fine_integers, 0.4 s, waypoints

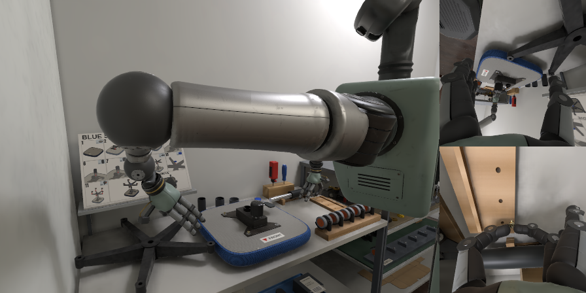R 476 -624 40, -1 0 -100, 32 95 0, 4, tips 0 -13 129, 23 91 138, 0 9 131, -23 91 138. L 523 289 223, 7 -54 -84, 99 13 0, 126, tips 0 76 145, 23 -74 147, 0 -74 147, -23 -74 147. Base. Camera -57 690 568, 69 -70 -17, -71 -70 -2
47600,-62449,4029,-5158,-30916,13,427,0,-1302,12941,2303,9144,13800,0,895,13102,-2303,9076,13831,52315,28921,22328,17504,20051,-5246,12610,0,7574,14486,2303,-7404,14655,0,-7404,14655,-2303,-7405,14655,0,0,0

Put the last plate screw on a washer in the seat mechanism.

46696,-52248,6474,-702,-31350,53,0,0,-1031,12806,2303,9129,13791,0,503,12961,-2303,9076,13731,52313,28927,22328,17495,20046,-5257,12610,0,7574,14486,2303,-7404,14655,0,-7404,14655,-2303,-7404,14655,5,-1,0
